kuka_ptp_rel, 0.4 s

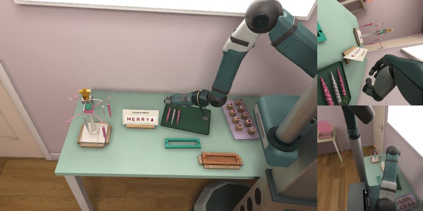R joints -69 56 123 -62 -40, 265 498 110, 54 33 -78, -18 95 27, 4, tips 17 33 106, 18 61 108, 6 44 74. Torso joints 740. Base. Camera -490 537 872, 69 2 -72, 9 -99 6

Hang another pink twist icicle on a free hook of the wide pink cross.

PTP_REL {A1 5.57, A2 2.70, A3 -2.27, A4 6.78, A5 8.10}
